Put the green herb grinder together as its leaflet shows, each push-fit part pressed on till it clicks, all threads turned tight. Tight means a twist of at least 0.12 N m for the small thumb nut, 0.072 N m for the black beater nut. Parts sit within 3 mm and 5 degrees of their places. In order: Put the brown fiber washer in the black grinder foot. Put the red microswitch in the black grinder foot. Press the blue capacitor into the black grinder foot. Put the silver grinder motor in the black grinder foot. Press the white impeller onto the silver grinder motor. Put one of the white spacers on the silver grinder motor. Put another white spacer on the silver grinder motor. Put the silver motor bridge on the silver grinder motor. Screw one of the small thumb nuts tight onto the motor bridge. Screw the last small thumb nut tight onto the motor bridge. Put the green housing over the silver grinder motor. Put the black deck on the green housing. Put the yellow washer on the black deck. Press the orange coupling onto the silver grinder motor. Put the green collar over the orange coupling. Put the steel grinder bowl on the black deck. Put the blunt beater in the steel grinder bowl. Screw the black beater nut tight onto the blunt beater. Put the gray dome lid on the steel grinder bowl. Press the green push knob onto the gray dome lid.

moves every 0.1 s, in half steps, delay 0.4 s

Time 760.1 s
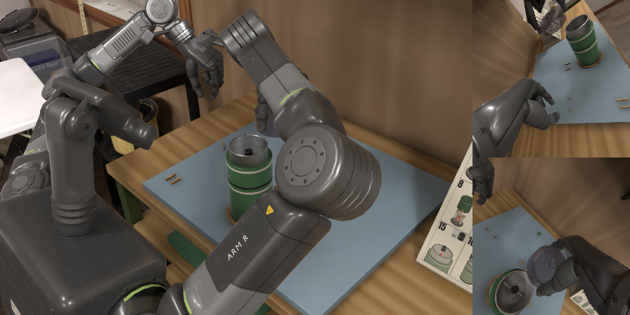C536 R508619455500600500561500579089t514495625i524601626m506598625r490543556l478542551e518585361 L472637513500600500410500544009t515470624i515436626m506457574r490460566l479461559e389630510

R490528492498496500500
R498518496
hold
R500498498
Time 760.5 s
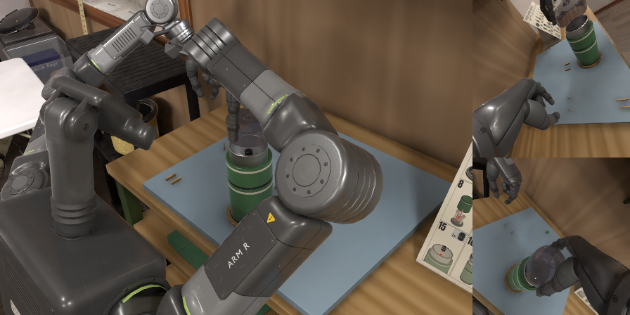C536 R495622448500600500557500582089t514495625i524601626m506598625r490543556l478542551e518584358 L472637512500600500410500544009t515470624i515436626m506457574r490460566l479461559e389630510

hold
hold
hold
hold
hold
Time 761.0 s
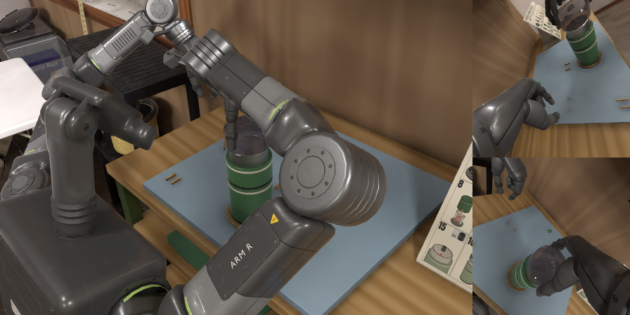C536 R495624448500600499556500583089t514495625i524601626m506598625r490543556l478542551e519585358 L472637512500600500410500544009t515470624i515436626m506457574r490460566l479461559e389630510

hold
R500500496502500502500
R500504498506500504500
R500506498t501520502
R500506498
R500504498
R500504496
R500502496
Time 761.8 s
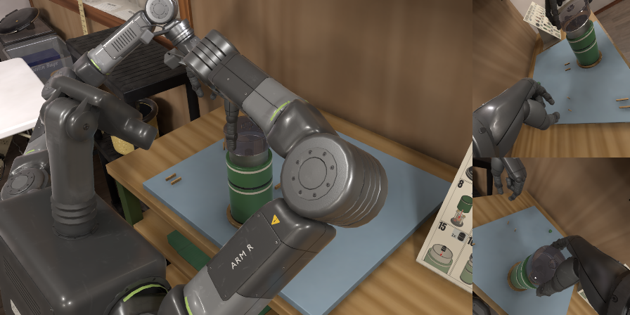C536 R495624448499600501556500583089t514495625i524601626m506598625r490543556l478542551e520585357 L472637513500600500410500544009t515470624i515436626m506457574r490460566l479461559e389630510

R500502496
R500502496
R498504496
hold
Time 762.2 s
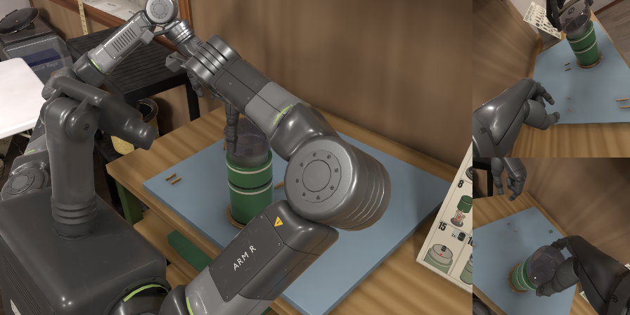C536 R495626448498600502556499583089t515495625i524600626m506598626r490543556l478542551e520586357 L472637513500600500410500544009t515470624i515436626m506457574r490460566l479461559e389630510

R500500498
hold
hold
R500498496
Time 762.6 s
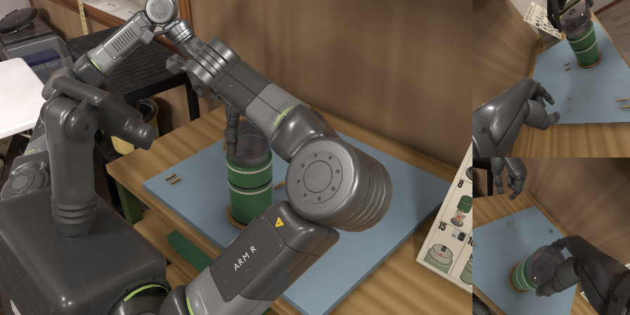C536 R495627448498600502556499583089t515495625i524600626m506598626r490543556l478542551e521586357 L472637512500600500410500544009t515470624i515436626m506457574r490460566l479461559e389630510

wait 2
Rt499525502i499489503m501482500
R500502498t500534501i499484503m501478499
R500506498t500535501
R500510496t501536501i498483503m500478498
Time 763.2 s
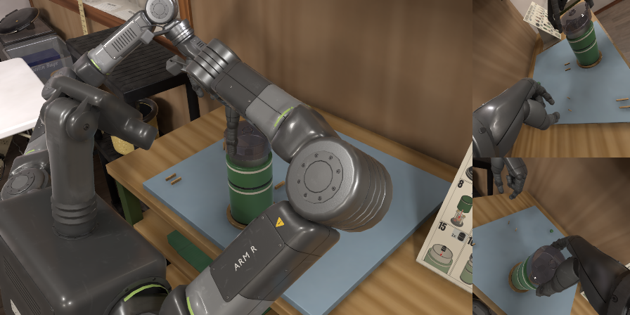C536 R495627448498600502556499583089t515495625i524600626m506598626r490543556l478542551e521587357 L472637512500600500410500544009t515470624i515436626m506457574r490460566l479461559e389630510

R498510496
R498508496i498485503
R500508498i498484503
R500508498
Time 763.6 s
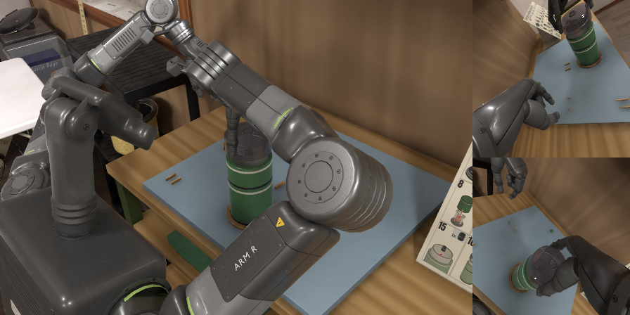C536 R495629449499600502556499583088t514496625i524599626m506598626r490543556l478542551e521587357 L472637513500600500410500544009t515470624i515436626m506457574r490460566l479461559e389630510

R500510496
R500508496
R500506496
R500508496
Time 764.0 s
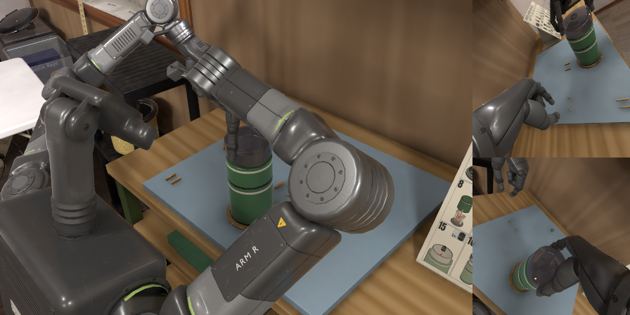C536 R495631448499600502556499583088t514495625i524600626m506597626r490543556l478542551e522588358 L472637512500600500410500544009t515470624i515436626m506457574r490460566l479461559e389630510

R500510496
R500512496
R500516496
R500518496
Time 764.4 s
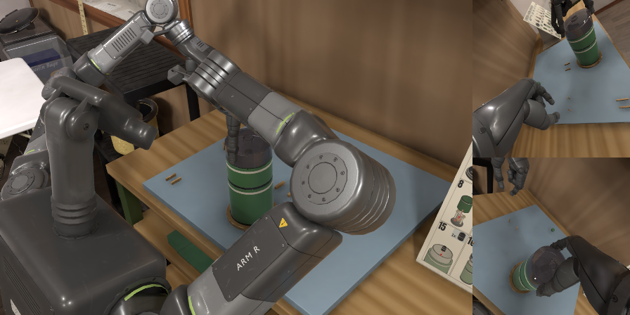C536 R495632449499600503556499583089t514495625i524600626m506597626r490543556l478542551e522588358 L472637512500600500410500544009t515470624i515436626m506457574r490460566l479461559e389630510

R500522496
R500524496
R500526494t502539500m500481498
R500528494e500500504
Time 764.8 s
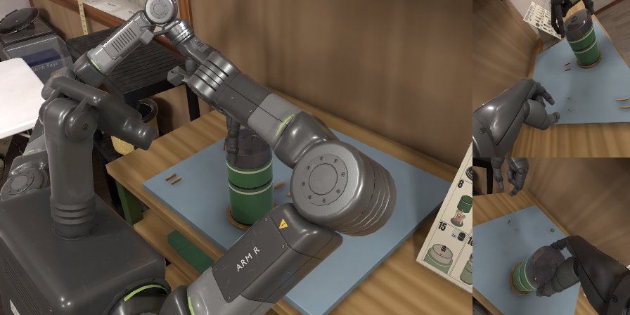C536 R495632449499600503556498583089t514495625i524601626m506597626r490543556l478542551e522588357 L472637512500600500410500544009t515470624i515436626m506457574r490460566l479461559e389630510

R500530494
R500498496498500500500 L502498498
hold
hold
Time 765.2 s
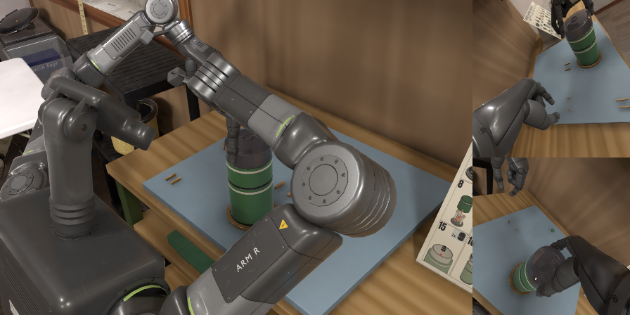C536 R495633449499600504556498583089t514495625i524601626m505597626r490543556l478542551e522588357 L472637512500600500410500544009t515470624i515436626m506457574r490460566l479461559e389630510

hold
hold
hold
R500500496496500502500t501525502i499489503m500487500
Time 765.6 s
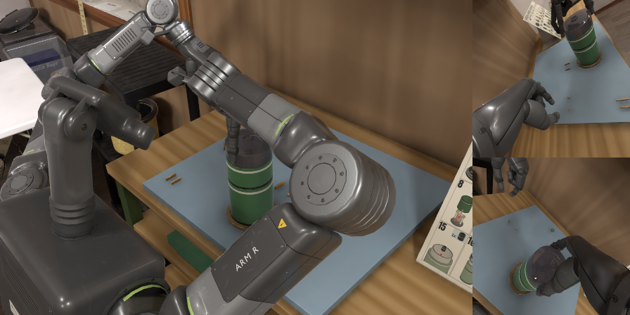C536 R495632449499600504556498583088t514496625i524601626m505598626r490543556l478542551e522588357 L472638513500600500410500544009t515470624i515436626m506457574r490460566l479461559e389630510

R500498496t500506501i500497501m500497500
Rt500499500i500501500m500501500
Rt500499500m500501500
Rt500499500m500502500
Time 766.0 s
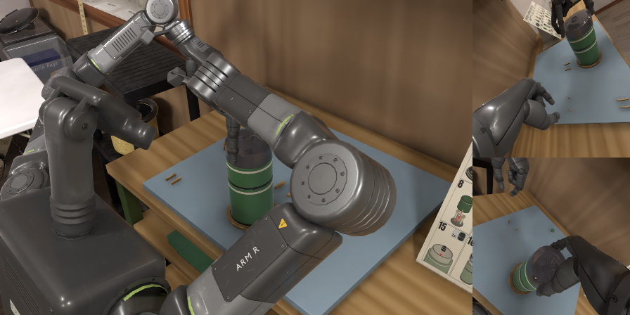C536 R495632449499600504556498583088t515496625i524601626m505598626r490543556l478542551e522588357 L472637513500600500410500544009t515470624i515436626m506457574r490460566l479461559e389630510

Rm500502500
Rt500497499i499500500m500506500r500499502l500499501
Rt501496499i499502500r500497503l501497503
Rt501496499i499502499m501504500r500498506l500499503
Ri500502499r500499504l500500504
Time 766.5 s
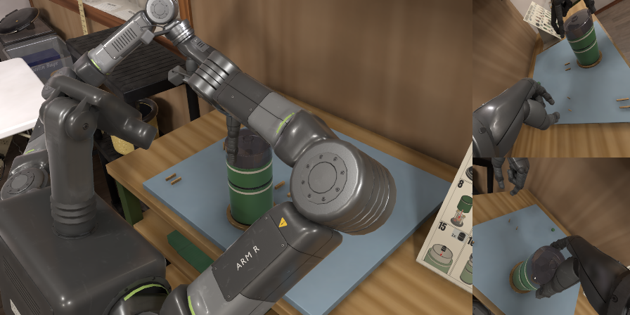C536 R495632449498600502556499583095t515492624i524603625m505600626r490543556l478542551e522588357 L472637513500600500410500544009t515470624i515436626m506457574r490460566l479461559e389630510

Rr500500503l501499505 Lt500502500i500497500m500500501
Rr500500502l500500503 Lt499511502i500486502m499499513
Rt500501500r500500502l500500502 Lt499526502i504472502m499487534
Rr500500502l500500502 Lt500535499i506469500m498456546
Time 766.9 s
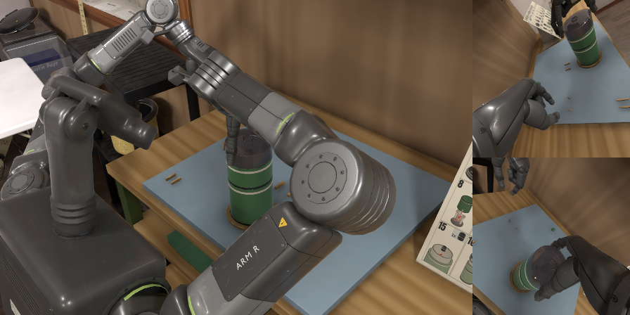C536 R495632448498600502556499583096t515487623i523605624m506606626r490540561l478540554e522588357 L472637513500600500410500544009t515470624i515436626m506457574r490460566l479461559e389630510

Rr500500502 Lt501530497i506474497m501446534
Rr500500502 Li505485496m501457513
Rl501499501 Lm502476502
Lm501489500
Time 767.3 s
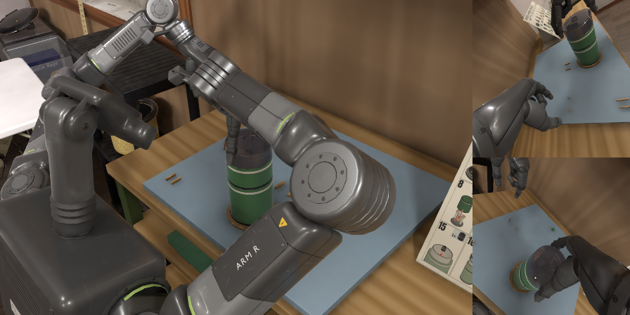C536 R495632448498600502556500583096t515487623i524606624m506606626r490540564l478540558e522588358 L472637513500600500410500544055t514495626i519409628m505442611r490460566l479461559e389630510

hold
hold
hold
hold
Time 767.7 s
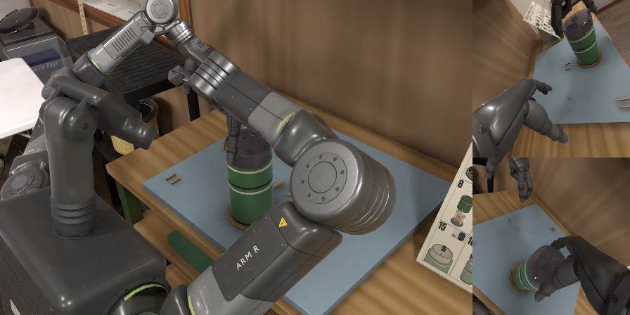C536 R495632448498600502556500583096t515488623i524606624m506606626r490540566l479539560e522588358 L472637513500600500410500544096t515512623i523398625m506396626r490460566l479461559e389630510

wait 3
R500478496 L520504495500490500500t500494501i500499500m500502500
R500458496 L542514494500480500500t500488501i500505500m500507500
R504452492500498500500 L568522493500472500500t499484501i500510500m500512500
R511460485500494498500 L586526494500466500500t499487500i500510499m500512500
R528470469500492498500 L600528493502462500500t500487500i500510499m500512500
R542482452500490500500 L609528491502460500500t500486500i500511500m500512500
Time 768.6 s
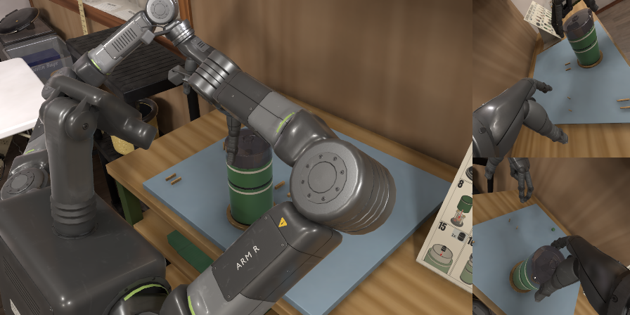C536 R495630448498600502556499583096t515488623i524606624m506606626r490540566l479539560e521587357 L474638512500600500408500540096t516508624i523398626m506395625r490460566l479461559e390630510

R559496435500488500500 L613528491502460500500t500485500i501513500m500512500
R568506425498488500500 L613528491500460498500i501512500m500512500e581488480
R572514423498490498500 L610528493500460498500t500498500i500507500m500512500e583486474
R572518421500492498500e528554415 L606528495502460498500t500499500i500505500m500505500
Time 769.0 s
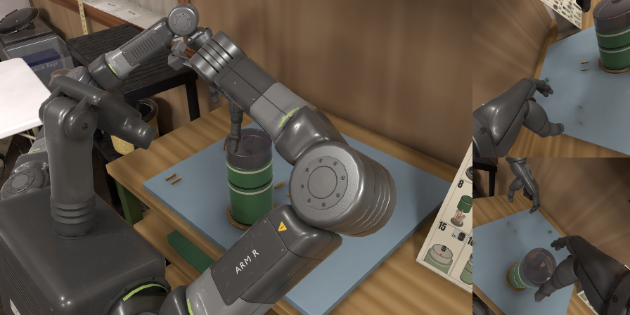C536 R499623445499600502553499585096t515488623i524606624m506606626r490540566l479539560e524589351 L492644512500600500402500517064t515490624i523412625m506411625r490460566l479461559e402629509

R572522421500492500500e524558411 L602528495502460500500t500502500i499500500m500500499
R570524421500492500500e518560415 L596528493502458498500t501487497i499506499m500505498r500499499l500500499
R570528423498492500500e514562425 L586530494502458498500t500499500i500502500m500503500r500499500l500500501
R572528425498492498500e508564426 L576532496502458498500t501489498i500506499m500505499r500500499l500500499
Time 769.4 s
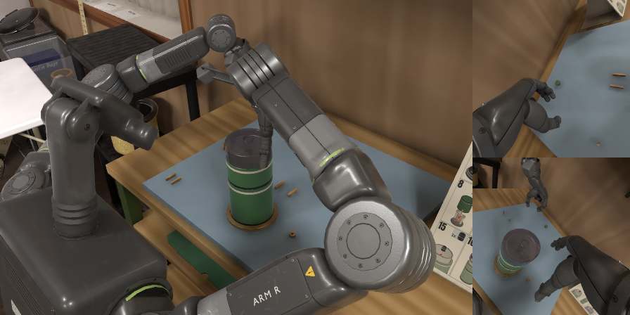C536 R511624432499600501547500588096t515488623i524606624m506606626r490540566l479539560e530596339 L512650511500600499400500493039t515479624i524425625m506425625r490460566l479461559e415627505

R568526427498492498500e501560434 L562532499500460500500t500505501i501499500m500499501r500500501l500500501
R563526431498492498500e497558440 L550534498500460500500
R555522441498492500500e494548452 L534532500502462498500
R542518454498494500500e494538462 L518530499502466498500i500499501
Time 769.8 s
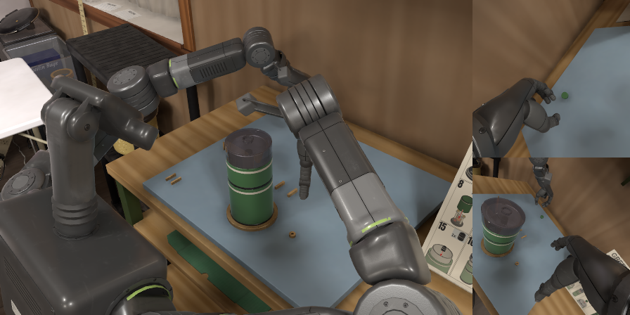C536 R528630415499600501541499591096t515488623i524606624m506606626r490540566l479539560e534612318 L534657510500600500407500462030t515474624i523430625m506430624r490459566l479461559e437626494

R528510469 L506530502500478498500
R515506481500498498500 L500528502500490500500
R506502490 L496518502
hold
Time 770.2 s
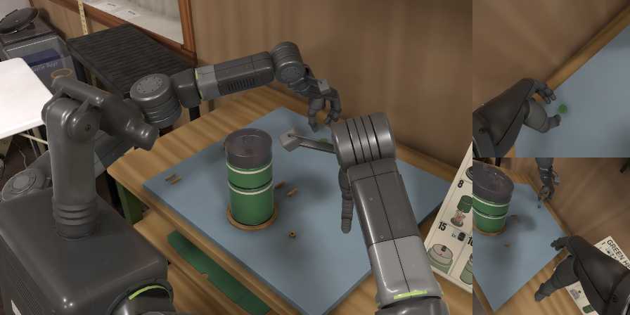C536 R540635402500600500536500593096t515488623i524606624m506606626r490540566l479539560e533620309 L543663509500600500419500441033t515477624i524429625m506429625r490460566l478461560e445627487

hold
hold
hold
hold
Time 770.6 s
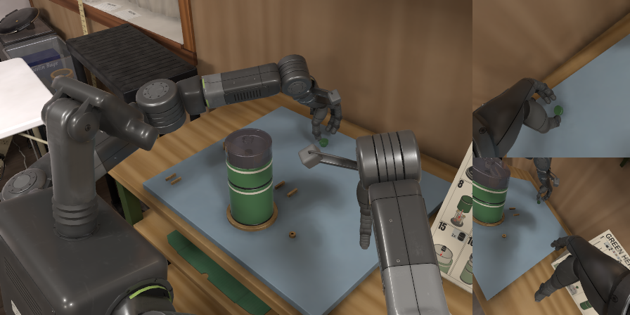C536 R544637398500600500534500594096t515488623i524606624m506606626r490540566l479539560e532624305 L545669510500600500426500433034t515478624i524429626m506429625r490460566l478461560e447629486

hold
hold
L496498500
R496496504 L494498502
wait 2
R496498500 L496498500
R496498500
hold
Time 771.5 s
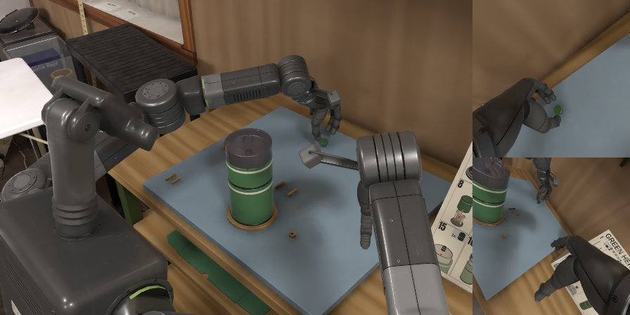C536 R544637398500600500535500594096t515488623i524606624m506606626r490540566l479539560e532624305 L544669510500600500426500433034t515478624i524429626m506429625r490460566l478461560e447629486

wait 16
L498512498
L498524498
L498528498
L496518500
L496510500
